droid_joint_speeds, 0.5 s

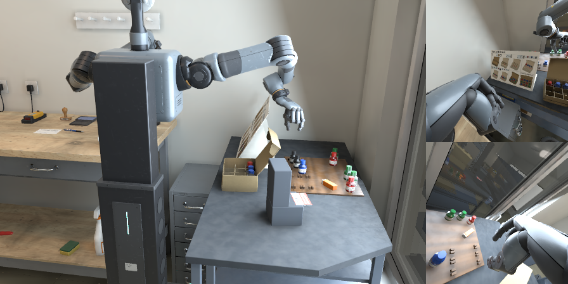R joints 4 109 -28 98 -103 103 -45, 298 -578 238, -21 -7 -98, -66 -72 19, 21, tips 16 20 123, 26 72 125, 6 44 75, -13 40 66. L joints 52 47 -34 136 74 -86 54, 420 -19 396, -26 -19 -95, -78 62 9, 0, tips 24 -44 80, 23 -47 124, 6 -44 75, -13 -40 67. Torso joints 772. Base. Camera -1327 -502 723, 93 16 -33, 17 -99 0

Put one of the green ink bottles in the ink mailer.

[0.02, -0.41, -0.10, -0.91, -0.44, -0.73, -1.06, 0.79, 0.000, 0.000, 0.000, 0.000, 0.000, 0.000, 0.000, 0.000, 0.000, 0.000, 0.000, 0.000, 0.01, -0.01, -0.01, -0.01, -0.01, 0.00, 0.00, 1.00, 0.000, 0.000, 0.000, 0.000, 0.000, 0.000, 0.000, 0.000, 0.000, 0.000, 0.000, 0.000, 0.000, 0.000, 0.000, 0.000]
